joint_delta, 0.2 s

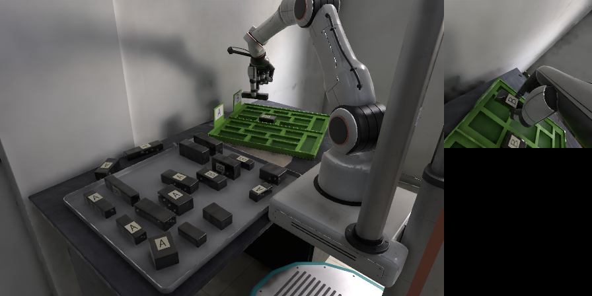R joints 27 38 77 -45 48 46, 703 -394 123, -1 3 -100, 43 -90 -3, 15, tips 22 41 176, 22 89 178, 10 64 89, -14 61 79, -31 59 72. Torso joints 427. Camera -193 732 573, 62 -63 -46, -71 -70 0

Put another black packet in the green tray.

R517573418484504520485t503528491i504474491m500499500r500500500l501500500
